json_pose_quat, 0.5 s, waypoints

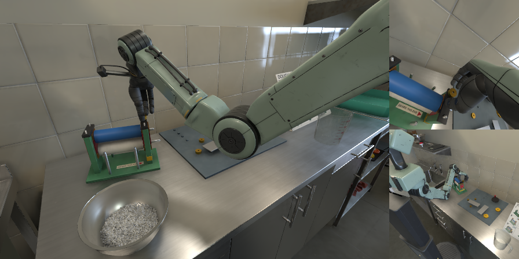R 760 -15 192, -1 0 -100, 77 -64 0, 39, tips 19 27 148, 27 85 150, 5 85 150, -16 86 146. Base. Camera 209 378 448, 55 -71 -45, -79 -61 -2
{"arm": {"position": [0.760, -0.015, 0.192], "rotation": [0.001, -0.906, -0.423, 0.003], "gripper": 0.039, "thumb": [0.019, 0.027, 0.148], "index": [0.027, 0.085, 0.150], "middle": [0.005, 0.085, 0.150], "ring": [-0.016, 0.086, 0.146]}, "base": [0.000, 0.000, 0.000]}

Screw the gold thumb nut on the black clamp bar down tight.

{"arm": {"position": [0.759, -0.015, 0.191], "rotation": [-0.001, -0.658, -0.753, 0.000], "middle": [0.005, 0.086, 0.150]}, "base": [0.000, 0.000, -0.001]}
